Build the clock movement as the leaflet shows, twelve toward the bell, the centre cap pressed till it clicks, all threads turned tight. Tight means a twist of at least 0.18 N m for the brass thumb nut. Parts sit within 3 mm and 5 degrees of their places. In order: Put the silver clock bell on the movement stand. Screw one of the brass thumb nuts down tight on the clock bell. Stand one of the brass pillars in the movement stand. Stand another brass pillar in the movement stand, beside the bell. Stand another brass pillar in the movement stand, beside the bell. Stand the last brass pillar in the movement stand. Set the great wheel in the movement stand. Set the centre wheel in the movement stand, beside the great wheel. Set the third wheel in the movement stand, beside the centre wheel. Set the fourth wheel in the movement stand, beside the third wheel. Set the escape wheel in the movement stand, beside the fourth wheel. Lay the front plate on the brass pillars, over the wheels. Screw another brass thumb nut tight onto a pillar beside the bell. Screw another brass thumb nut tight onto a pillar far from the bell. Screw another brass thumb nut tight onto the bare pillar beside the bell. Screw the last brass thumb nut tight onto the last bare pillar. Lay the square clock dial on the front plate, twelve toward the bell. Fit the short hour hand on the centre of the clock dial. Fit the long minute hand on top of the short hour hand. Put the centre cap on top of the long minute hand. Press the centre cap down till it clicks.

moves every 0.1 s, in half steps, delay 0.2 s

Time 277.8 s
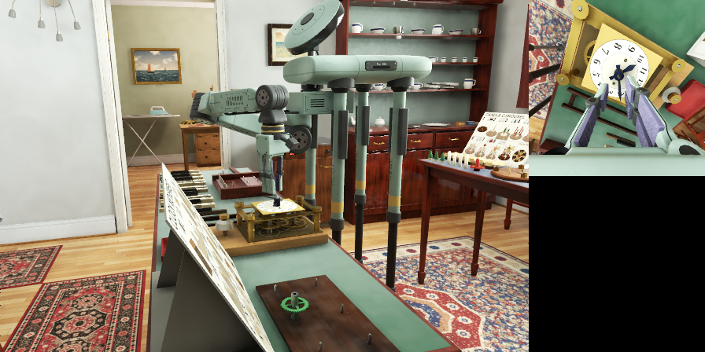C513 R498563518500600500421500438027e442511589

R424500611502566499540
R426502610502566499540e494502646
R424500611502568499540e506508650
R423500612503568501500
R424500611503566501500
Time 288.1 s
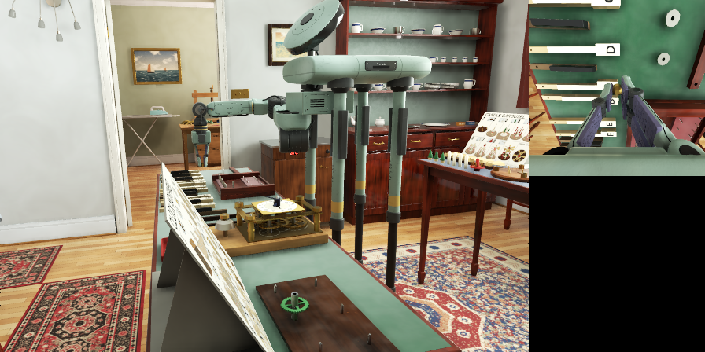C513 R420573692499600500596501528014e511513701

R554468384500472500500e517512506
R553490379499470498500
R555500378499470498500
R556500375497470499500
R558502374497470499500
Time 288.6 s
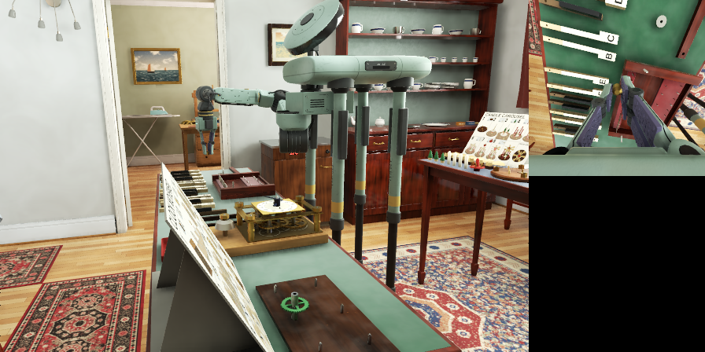C513 R433561665499600501586500550014e515510701

R557502377496470498500
R558502374498468497500e452500494
R558502374499468498500e427518495
R557502373497468499500e417508487
R556502375497470499500e403504474
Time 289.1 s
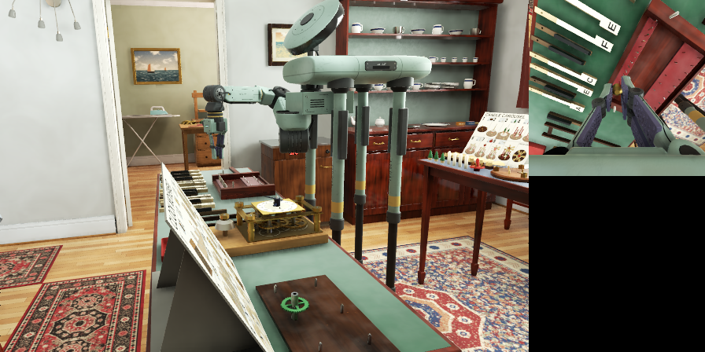C513 R447561633500600501570500572014e506509699

R556500375497470499500e389498459
R556502375499470498500e374500445
R558502374499468498500e364498425
R559502373496468498500e358506403
R556500375496470498500e366502382
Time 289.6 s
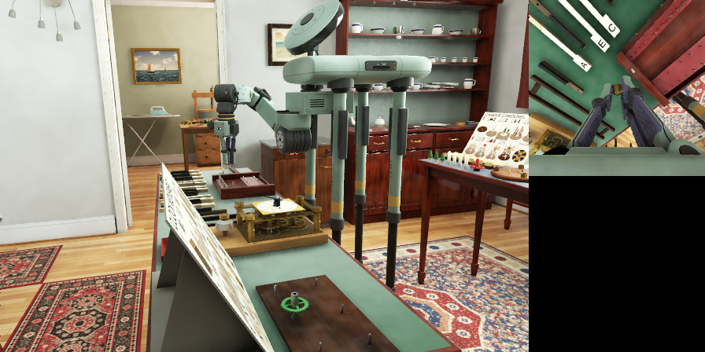C513 R462561601499600501548499588014e476508686

R557502373499468498500e372498360
R556502375499470498500e387508346
R558500374497470499500e405510333
R557500377497470499500e424518326
R557500377497470499500e452506331
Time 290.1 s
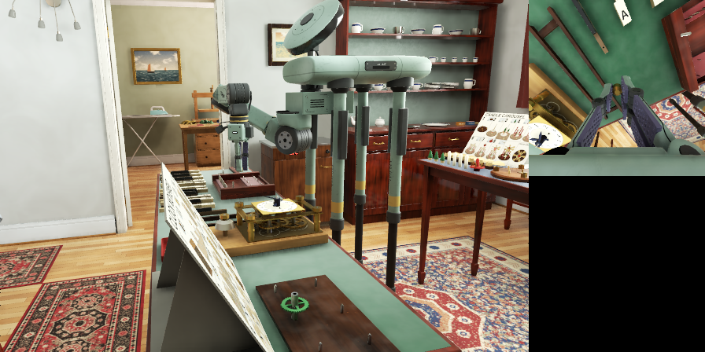C513 R476561569500600501522499598014e446508649

R558502374497468499500e466518327
R558500374497470499500e485520332
R558502374497470499500e505512341
R558502374498470501500e522500354
R554502381498470501500
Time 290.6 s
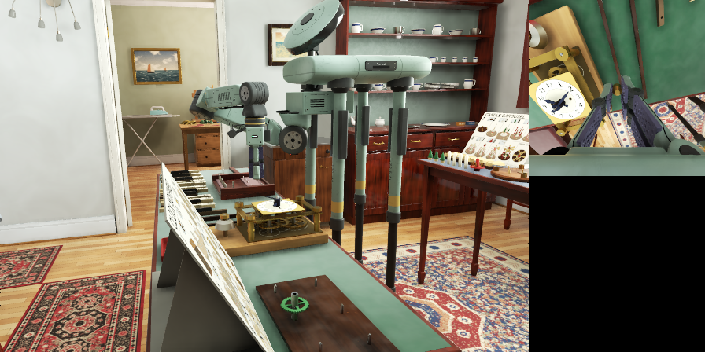C513 R491561537500600501495499600014e439511606

R548504394497474499500
R533510422497480499500
R521514453497488499500
R509510476
hold
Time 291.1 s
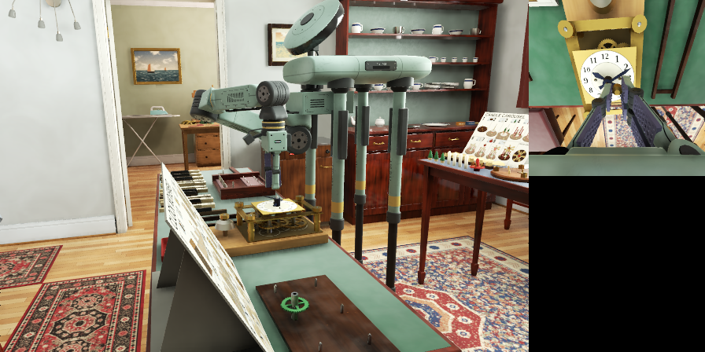C513 R503562512500600501473499596014e446511580

hold
hold
hold
R500508500
R500516500
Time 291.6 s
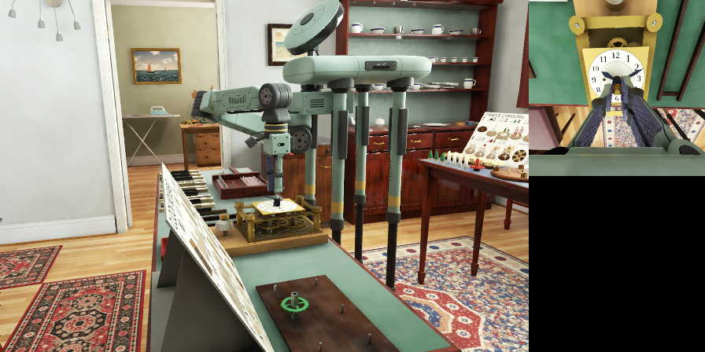C513 R503563510500600500472500596014e446511580

R500520500
R500518500
R500512500
hold
hold
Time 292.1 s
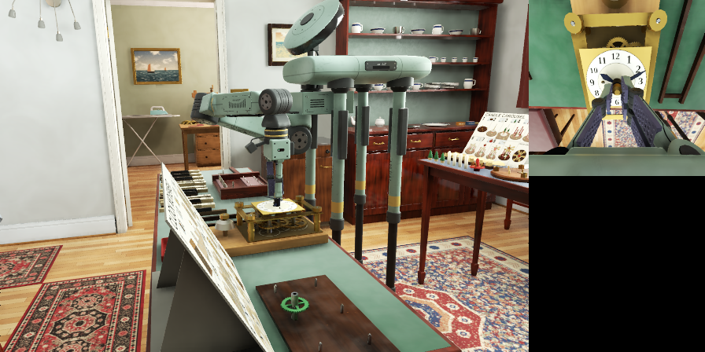C513 R503567510500600500472500596014e446513579

R500502500500500500510
R500502500500500500508
hold
hold
R499490503
R499474505
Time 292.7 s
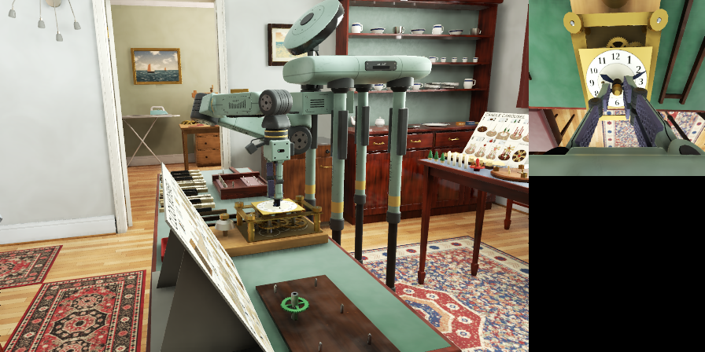C513 R503567510500600500472500596022e446513579

R499470505500500500478
R499482503
hold
hold
hold
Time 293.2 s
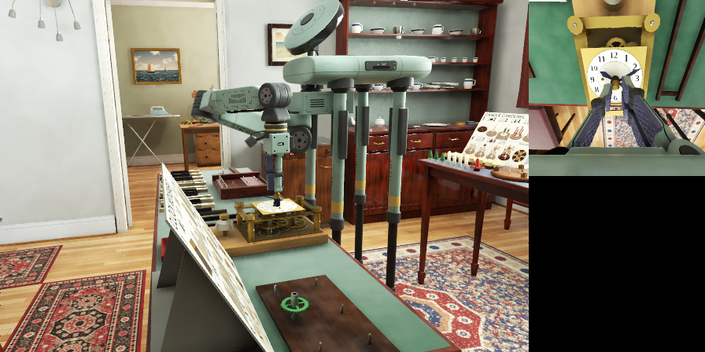C513 R503563511500600500472500596008e446511581

hold
R500506500
R500514500
R500520500
R500522500
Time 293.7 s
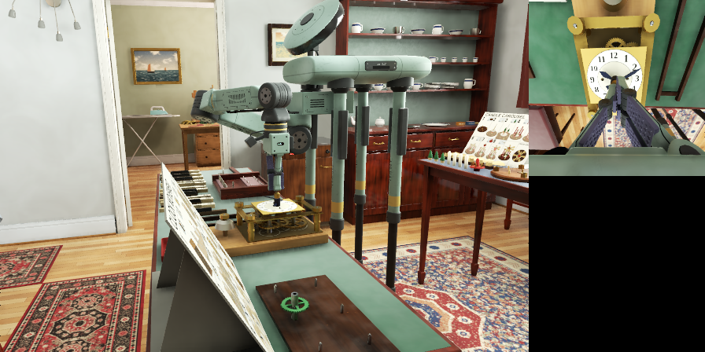C513 R503564511500600500472500596000e446511581

R498528501e493520497
R498536501
R499538503
hold
hold
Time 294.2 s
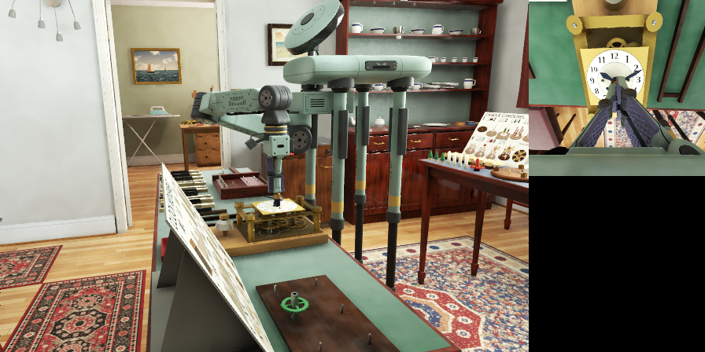C513 R503565511500600498472502596000e445512581

R498526501
R498512501
R498500501
R499490503503500501526
R501486502
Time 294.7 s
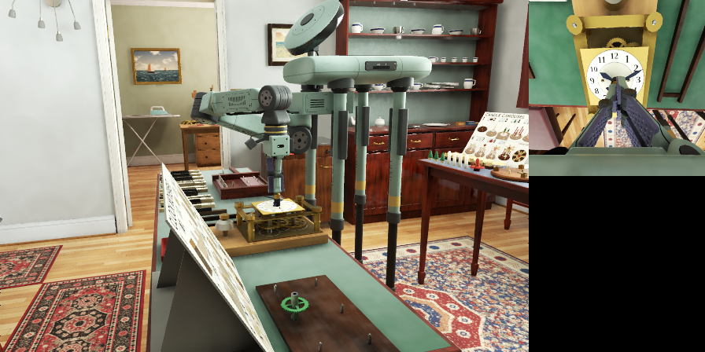C513 R503564511500600499472501596000e446512581

hold
hold
hold
hold
R499504498
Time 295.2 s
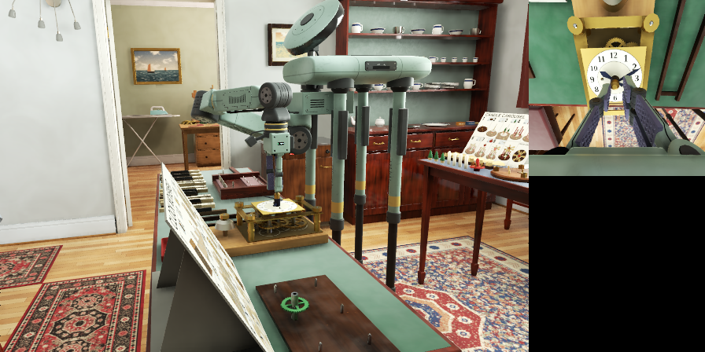C513 R503563511500600500472500596026e446511580

R500518496
R501530495
R502524496
hold
hold
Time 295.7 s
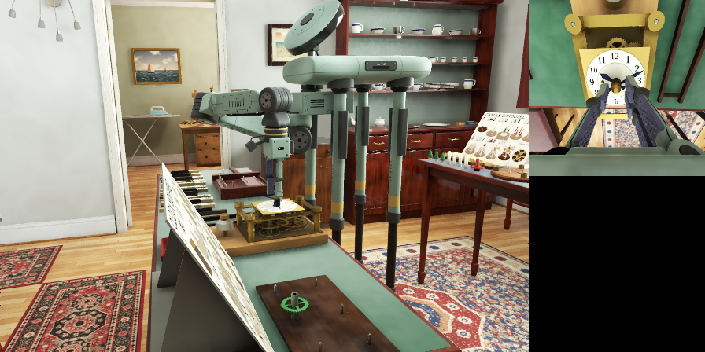C513 R503567510500600500472500596026e446513579

R500500500500500500474
hold
hold
hold
hold
hold
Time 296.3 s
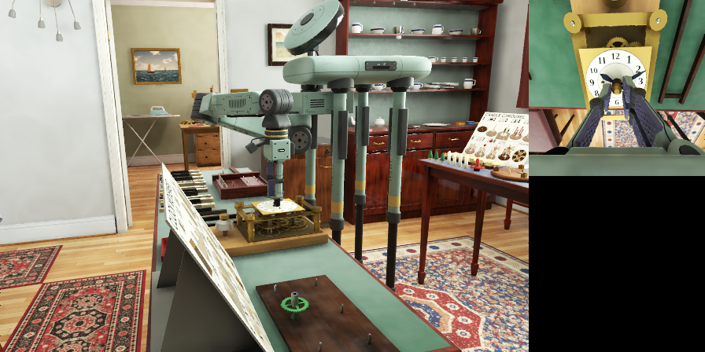C513 R503567510500600500472500596015e446513579

hold
R500496500
R500494500
hold
hold
R500496500
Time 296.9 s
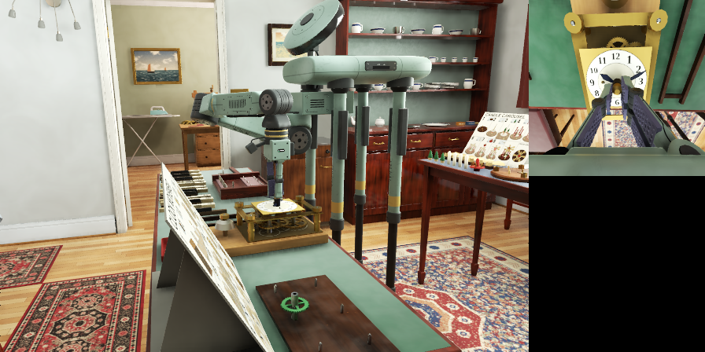C513 R503567510500600500472500596014e446513579

R498500501500500500510
R498500501500500500508
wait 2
R502498499
R503480501
R501454502
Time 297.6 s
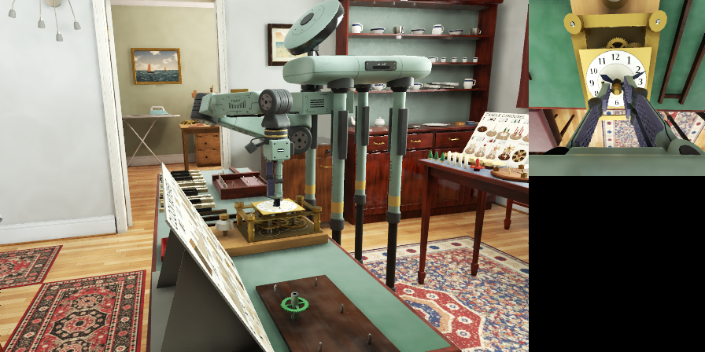C513 R503567510500600500472500596022e446513579

R499422503
R501398509e514462508
R506396529
R509406550500498500540
R509442558500500500540
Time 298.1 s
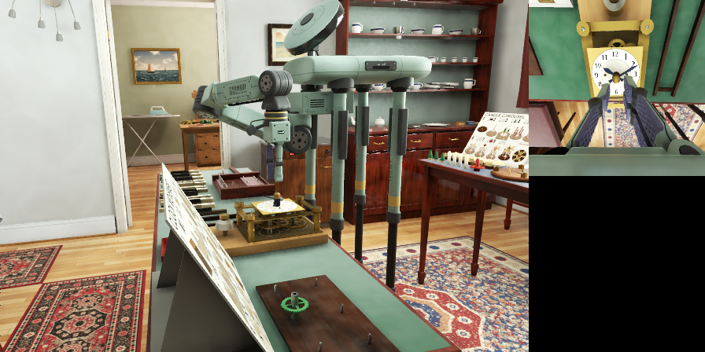C513 R504549511500600500472500596022e449504582

R507474550502500499540
R503496528502500499540
R501500509502500499536
hold
hold
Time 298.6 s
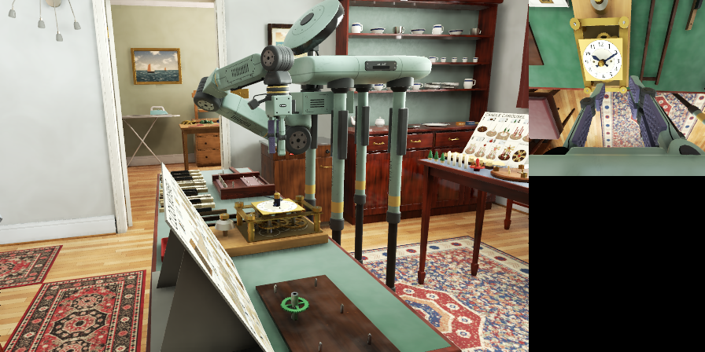C513 R505539522500600499472501596047e448500589

hold
hold
hold
hold
hold
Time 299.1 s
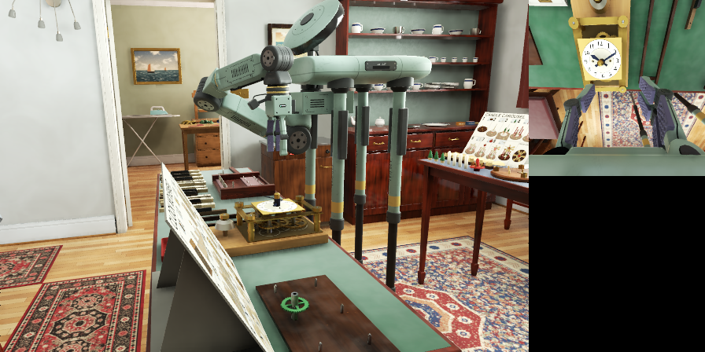C513 R505539522501600500472500596070e448500588

hold
hold
hold
hold
hold
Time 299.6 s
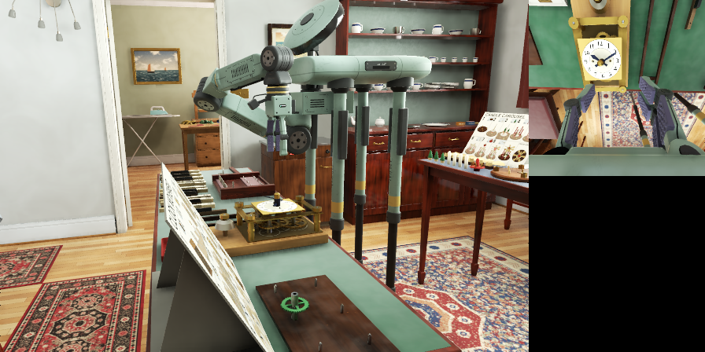C513 R505539522501600500472500596070e448500588

hold
hold
hold
hold
hold
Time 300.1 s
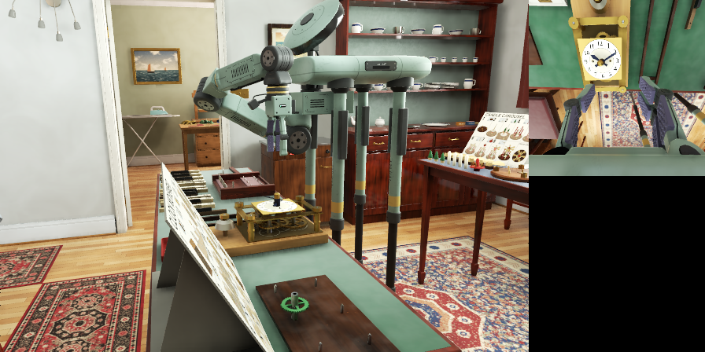C513 R505539522501600500472500596070e448500588

done
